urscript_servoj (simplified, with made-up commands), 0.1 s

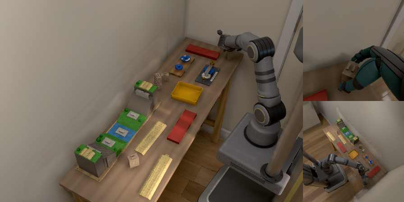R joints 25 24 -10 100 120 -43 -30, 430 -384 62, 45 -37 -81, -63 -77 0, 63, tips 13 1 104, 18 77 106, 3 77 105. Torso joints 409. Base. Camera -119 992 1095, 45 -54 -71, -78 -62 -2
servoj([0.4290, 0.4230, -0.1817, 1.7521, 2.1001, -0.7573, -0.5319])
rq_move(55)
set_thumb([0.013, 0.001, 0.104])
set_index([0.018, 0.077, 0.106])
set_middle([0.003, 0.077, 0.105])
set_torso([0.409])
set_base([0.000, 0.000, 0.0000])

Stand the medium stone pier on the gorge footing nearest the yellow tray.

servoj([0.4280, 0.4258, -0.1832, 1.7564, 2.0958, -0.7526, -0.5246])
rq_move(54)
set_thumb([0.013, 0.001, 0.105])
set_base([0.000, 0.000, -0.0001])
